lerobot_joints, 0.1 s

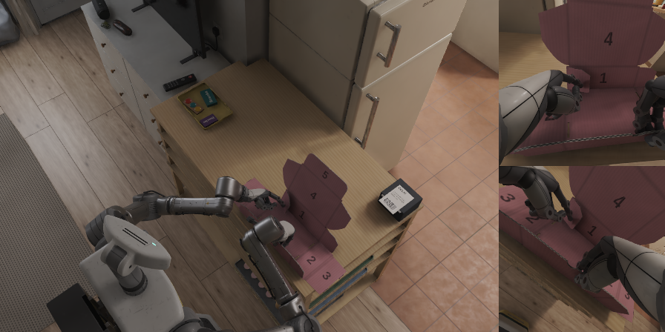R joints 47 25 -55 117 32 -104 72, 555 -17 875, -21 -2 -98, 97 8 -21, 0, tips 17 42 133, 25 55 134, 6 54 133, -12 53 130. L joints 24 30 -34 118 27 -73 78, 612 92 863, -1 -60 -80, -97 -18 14, 0, tips 27 -85 102, 31 -117 131, 6 -44 70, -11 -41 64. Torso joints 712. Base. Camera 28 -564 2549, 33 44 -84, 78 -63 -2
{"right_j1.pos": 46.5, "right_j2.pos": 24.8, "right_j3.pos": -55.4, "right_j4.pos": 116.6, "right_j5.pos": 31.8, "right_j6.pos": -103.8, "right_j7.pos": 71.6, "right_grip.pos": 0, "right_thumb_x.pos": 17.2, "right_thumb_y.pos": 41.9, "right_thumb_z.pos": 133.3, "right_index_x.pos": 25.2, "right_index_y.pos": 55.0, "right_index_z.pos": 134.5, "right_middle_x.pos": 6.5, "right_middle_y.pos": 54.3, "right_middle_z.pos": 132.8, "right_ring_x.pos": -11.5, "right_ring_y.pos": 52.5, "right_ring_z.pos": 130.4, "left_j1.pos": 24.1, "left_j2.pos": 30.5, "left_j3.pos": -34.0, "left_j4.pos": 117.7, "left_j5.pos": 27.4, "left_j6.pos": -73.1, "left_j7.pos": 78.3, "left_grip.pos": 0, "left_thumb_x.pos": 27.2, "left_thumb_y.pos": -85.3, "left_thumb_z.pos": 102.0, "left_index_x.pos": 30.9, "left_index_y.pos": -117.1, "left_index_z.pos": 131.4, "left_middle_x.pos": 5.5, "left_middle_y.pos": -43.7, "left_middle_z.pos": 70.2, "left_ring_x.pos": -10.9, "left_ring_y.pos": -40.9, "left_ring_z.pos": 63.5, "t1.pos": 711.5, "forward.pos": 0.0, "left.pos": 0.0, "turn_left.pos": 0.0}

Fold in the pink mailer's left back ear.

{"right_j1.pos": 45.8, "right_j2.pos": 24.7, "right_j3.pos": -56.2, "right_j4.pos": 116.1, "right_j5.pos": 31.4, "right_j6.pos": -103.1, "right_j7.pos": 71.5, "right_grip.pos": 0, "right_thumb_x.pos": 23.3, "right_thumb_y.pos": 82.1, "right_thumb_z.pos": 110.2, "right_index_x.pos": 19.2, "right_index_y.pos": 33.1, "right_index_z.pos": 122.4, "right_middle_x.pos": 5.7, "right_middle_y.pos": 45.7, "right_middle_z.pos": 128.3, "right_ring_x.pos": -11.3, "right_ring_y.pos": 47.9, "right_ring_z.pos": 128.3, "left_j1.pos": 25.7, "left_j2.pos": 28.9, "left_j3.pos": -34.6, "left_j4.pos": 114.1, "left_j5.pos": 27.2, "left_j6.pos": -71.8, "left_j7.pos": 77.6, "left_grip.pos": 0, "left_thumb_x.pos": 27.2, "left_thumb_y.pos": -85.4, "left_thumb_z.pos": 102.2, "left_index_x.pos": 31.5, "left_index_y.pos": -117.0, "left_index_z.pos": 131.5, "left_middle_x.pos": 6.0, "left_middle_y.pos": -43.5, "left_middle_z.pos": 69.4, "left_ring_x.pos": -10.9, "left_ring_y.pos": -40.9, "left_ring_z.pos": 63.5, "t1.pos": 710.7, "forward.pos": -0.1, "left.pos": 0.0, "turn_left.pos": 0.0}
